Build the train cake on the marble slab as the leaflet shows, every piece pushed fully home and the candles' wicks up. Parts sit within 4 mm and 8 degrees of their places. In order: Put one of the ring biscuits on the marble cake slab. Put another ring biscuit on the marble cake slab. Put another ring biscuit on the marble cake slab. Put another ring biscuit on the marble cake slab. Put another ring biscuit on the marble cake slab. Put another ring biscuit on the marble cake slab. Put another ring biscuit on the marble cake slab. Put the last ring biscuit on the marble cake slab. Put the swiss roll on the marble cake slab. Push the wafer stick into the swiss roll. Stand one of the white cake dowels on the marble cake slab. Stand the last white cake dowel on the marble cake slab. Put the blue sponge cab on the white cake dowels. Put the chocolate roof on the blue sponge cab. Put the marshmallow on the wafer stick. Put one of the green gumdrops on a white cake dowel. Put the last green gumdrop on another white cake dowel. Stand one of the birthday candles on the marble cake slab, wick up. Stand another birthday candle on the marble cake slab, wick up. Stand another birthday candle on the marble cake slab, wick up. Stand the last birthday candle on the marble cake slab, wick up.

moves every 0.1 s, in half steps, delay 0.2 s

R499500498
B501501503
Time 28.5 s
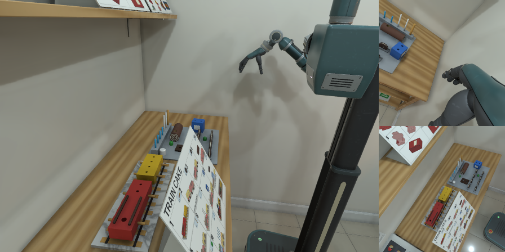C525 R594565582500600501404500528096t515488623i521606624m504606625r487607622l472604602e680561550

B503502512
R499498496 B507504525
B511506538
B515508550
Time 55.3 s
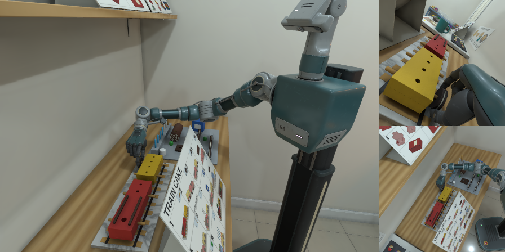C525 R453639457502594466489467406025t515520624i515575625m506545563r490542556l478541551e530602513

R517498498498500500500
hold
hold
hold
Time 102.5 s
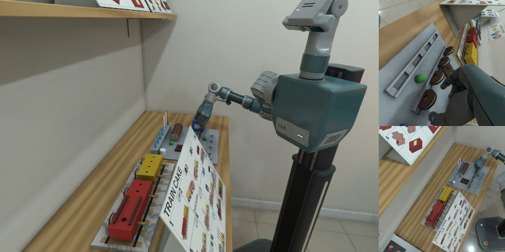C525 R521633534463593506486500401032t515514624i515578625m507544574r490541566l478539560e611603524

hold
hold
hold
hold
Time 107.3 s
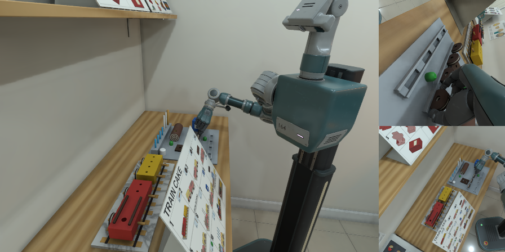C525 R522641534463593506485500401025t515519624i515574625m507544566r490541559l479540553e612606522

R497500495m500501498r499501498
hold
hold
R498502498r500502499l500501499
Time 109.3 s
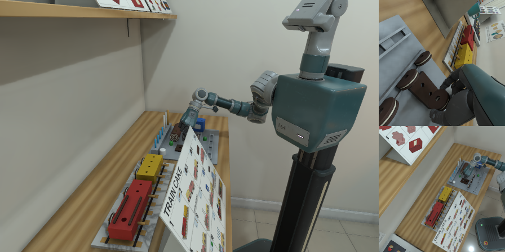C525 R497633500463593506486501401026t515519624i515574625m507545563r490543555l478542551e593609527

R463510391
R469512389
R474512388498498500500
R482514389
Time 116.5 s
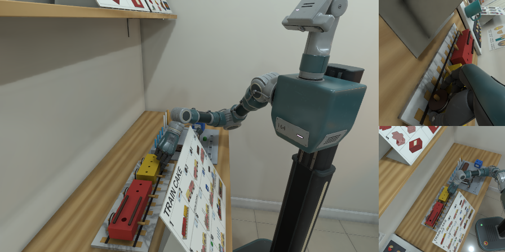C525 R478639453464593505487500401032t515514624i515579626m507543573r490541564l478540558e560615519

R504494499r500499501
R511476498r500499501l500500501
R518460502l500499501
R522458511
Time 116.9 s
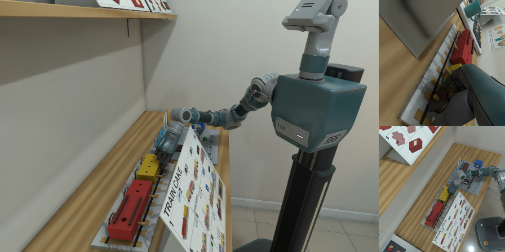C525 R479638453464593505487500401032t515514624i515579626m507544574r490540566l479540559e560614520

R525466526500500502500
R536480551501500504500e555494520
R545492572501500504500e584498519
R555500586501502504500e604500513
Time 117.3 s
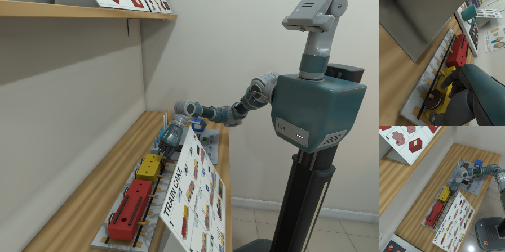C525 R483631458462592505487500401032t515514624i515579626m507544574r490540566l478539559e565612523

R557502593501502506500
R559506595503500507500
R559506595503500507500
R557508595503502507500
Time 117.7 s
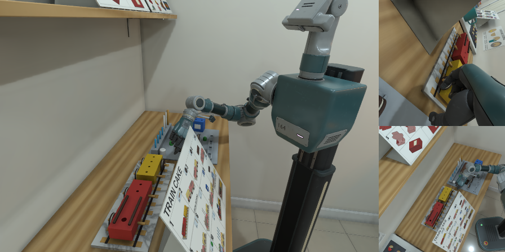C525 R495631477458591505487500401032t515514624i515579626m507544574r490540566l478539559e587611525

R557508595
R557508595503502505500
R557506595503500507500
R557504593501500506500
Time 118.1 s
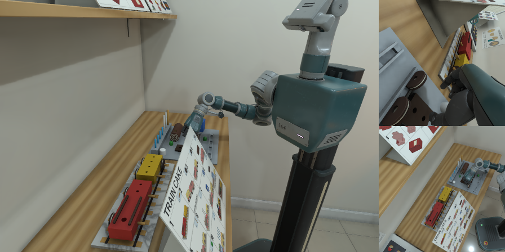C525 R506632496455589507486500401032t515514624i515579626m507544574r490540566l478539559e606609522

R554504588501500504500
R543502573501502504500
R531502552
R517500526
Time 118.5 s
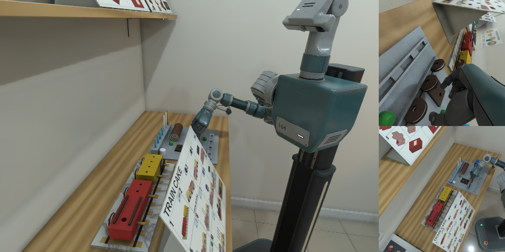C525 R517633514451587507486500401032t515514624i515579626m507544574r490540566l478539559e617606518

R505500507502500500500
hold
hold
hold
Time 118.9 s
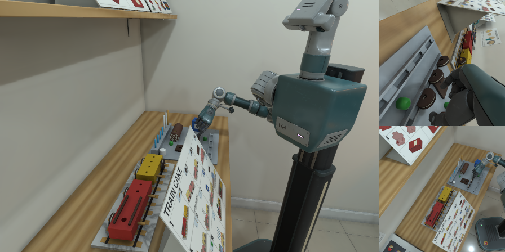C525 R519633518450586507486500401032t515514624i515579626m507544574r490540566l478539559e619606517

hold
hold
R497502495
hold
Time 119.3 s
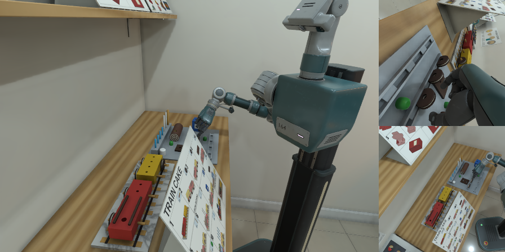C525 R519633518450586508486500401032t515514624i515579626m507544574r490540566l478539559e619606517

hold
hold
hold
hold
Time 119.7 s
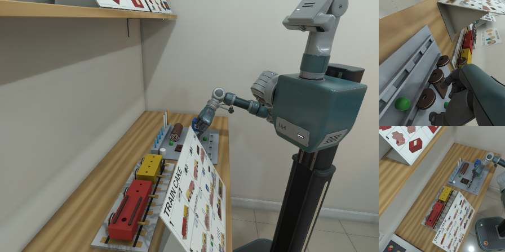C525 R519633518450586508486500401032t515514624i515579626m507544574r490540566l478539559e619606517

hold
hold
hold
hold
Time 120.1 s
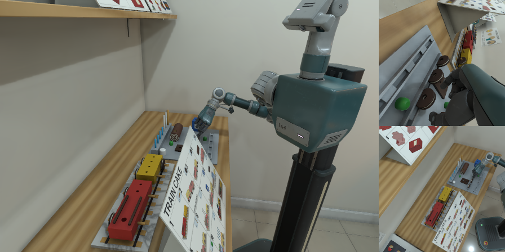C525 R519633518450586508486500401032t515514624i515579626m507544574r490540566l478539559e619606517

hold
hold
hold
hold
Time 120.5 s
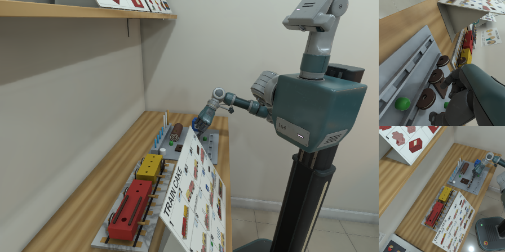C525 R519633518450586508486500401032t515514624i515579626m507544574r490540566l478539559e619606517

hold
hold
hold
hold
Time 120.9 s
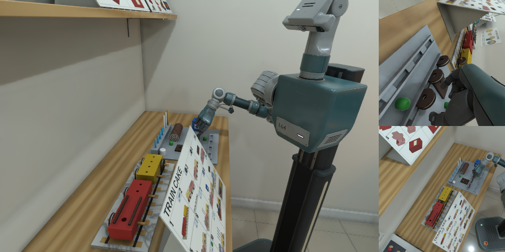C525 R519633518450586508486500401032t515514624i515579626m507544574r490540566l478539559e619606517

hold
hold
hold
hold
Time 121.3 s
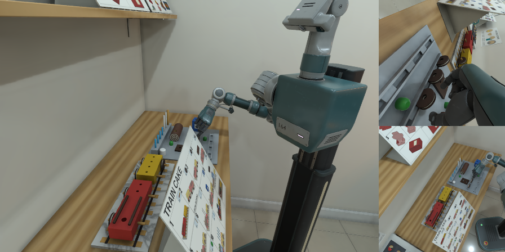C525 R519633518450586508486500401032t515514624i515579626m507544574r490540566l478539559e619606517

hold
hold
hold
hold
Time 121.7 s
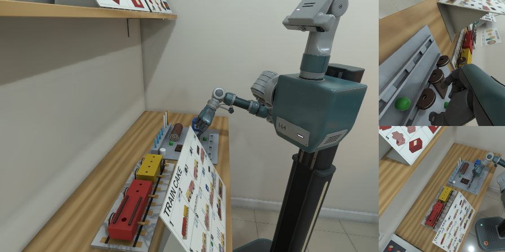C525 R519633518450586508486500401032t515514624i515579626m507544574r490540566l478539559e619606517

hold
hold
hold
hold
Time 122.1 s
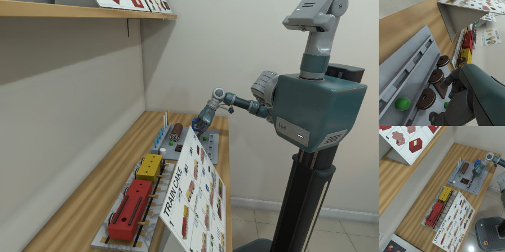C525 R519633518450586508486500401032t515514624i515579626m507544574r490540566l478539559e619606517

hold
hold
hold
hold
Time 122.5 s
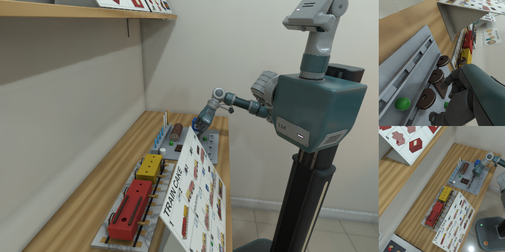C525 R519633518450586508486500401032t515514624i515579626m507544574r490540566l478539559e619606517

hold
hold
hold
hold
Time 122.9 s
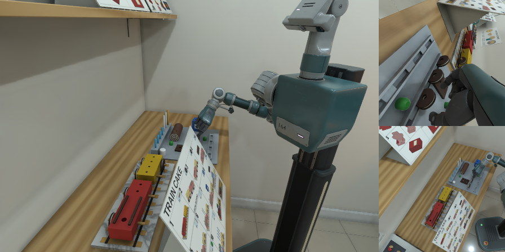C525 R519633518450586508486500401032t515514624i515579626m507544574r490540566l478539559e619606517

hold
hold
hold
hold
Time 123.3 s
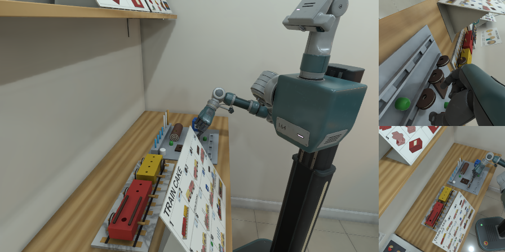C525 R519633518450586508486500401032t515514624i515579626m507544574r490540566l478539559e619606517

hold
hold
R498516498
R498534498500502498500
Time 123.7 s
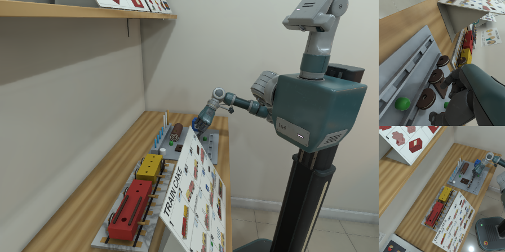C525 R519633518450586508486500401032t515514624i515579626m507544574r490540566l478539559e619606517

R498542498
R498538498
R498524498
hold
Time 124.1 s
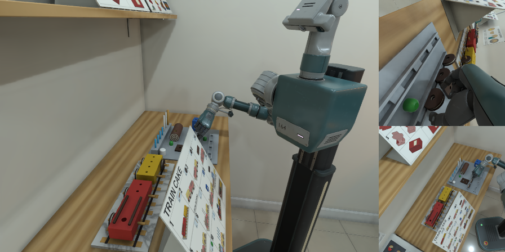C525 R519640518451587508485501401032t515514624i515579626m507544574r490540566l478539559e619608515

hold
R501500496t500503500i500497500
Rt500505500i500495500
R500502498t500505500i500494500
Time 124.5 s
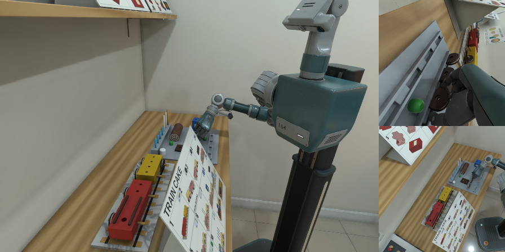C525 R519642518451587508485501401032t515515624i515579626m507544574r490540566l478539559e619608515

Rt500505500i500494500
Rt501502499i501496499
Rt501507499i501492498m500500498r500500498l501500499
Rt501511498i501488498m500500497r500500497l501500497
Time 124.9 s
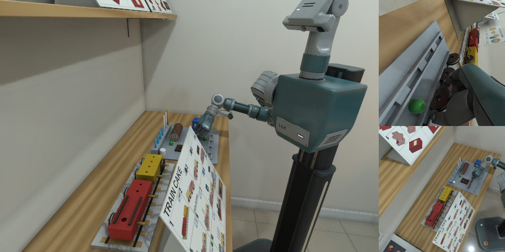C525 R519642518451587508485501401027t515518625i515575626m507544574r490540566l478539559e619608515

Rt501512498i501489498m500500497r500500497
Rt501513498m500500497r500500497l501500497
Rt501512498i502489498m500500497r500500497
Rm500500497r500500497l501501498
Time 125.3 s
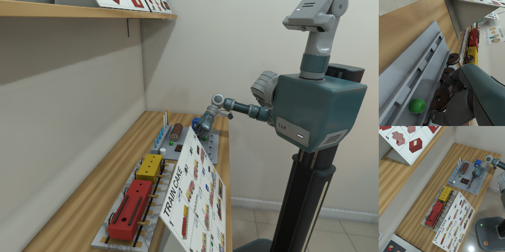C525 R519642518451587508485501401026t515518624i515573625m507544570r490540563l479539556e619608515

Ri501489498m500500497r500500497l500500498
hold
Rm500500497r500501497l500500498
R498498498
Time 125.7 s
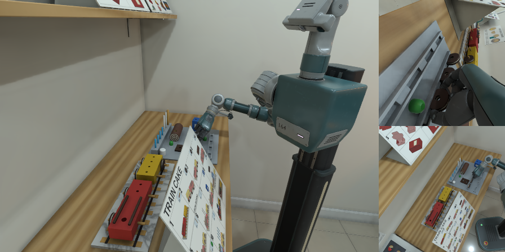C525 R519642518451587508485501401025t515518624i515573625m507544567r490540559l479539554e619608515

R499482496
R499460496m500501498r499501499l500501499
R493442484
R487438466
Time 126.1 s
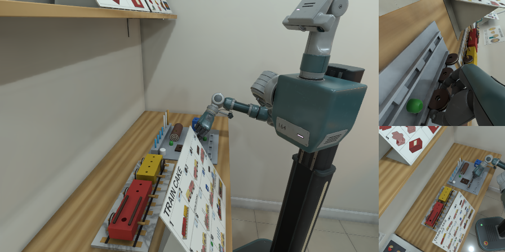C525 R519638517451587508485501401026t515518624i515573625m507544564r490541557l479540552e619607516

R475442439500498500500r500501499l500501499
R465452416
R459468401
R456484394
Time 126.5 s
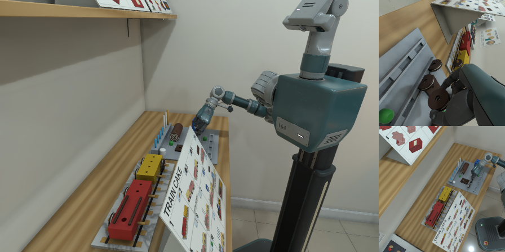C525 R514627507451587508485501401026t515518624i515573625m507545563r490542556l478541551e615606520

R455498390
R455506390500498502500
R457516390
R457522390e420530499
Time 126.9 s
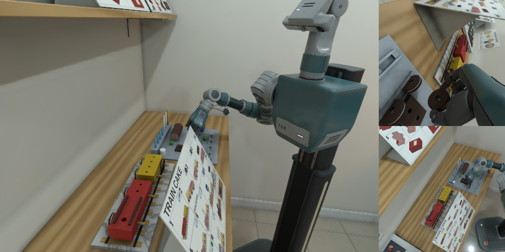C525 R505626485451587508486501401026t515518624i515573625m507545563r490542556l478541551e603609523

R457526390500498500500e416534491
R456526392e412534482
R456528392e412536472
R458530392
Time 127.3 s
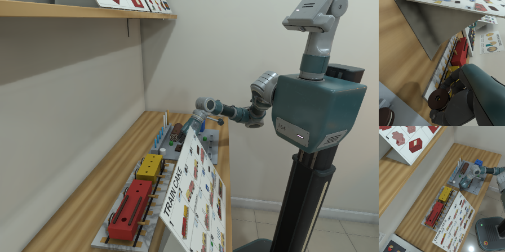C525 R496630464451587508486501401026t515518624i515573625m507545563r490542556l478541551e586615522

R458530392498498502500
R458528394
R463524408e436538437
R471520426500498500500e453530442
